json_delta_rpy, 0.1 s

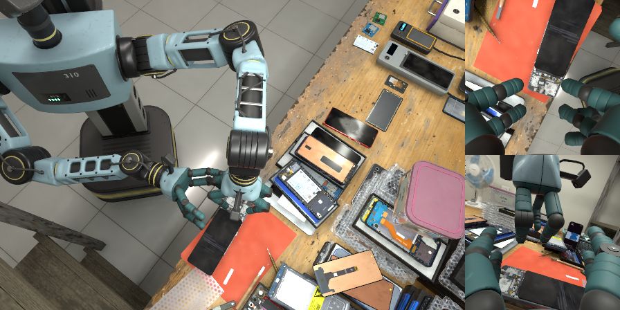R 494 348 119, 57 81 16, 75 -59 31, 112, tips 19 -66 131, 19 66 131, -19 66 131, -19 -66 131. L 512 405 107, 18 -4 -98, -38 -92 -4, 40, tips 19 28 112, 19 -28 113, -19 -28 112, -19 28 113. Camera 679 324 795, -39 12 -91, 18 98 5

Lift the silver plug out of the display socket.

{"done": true}
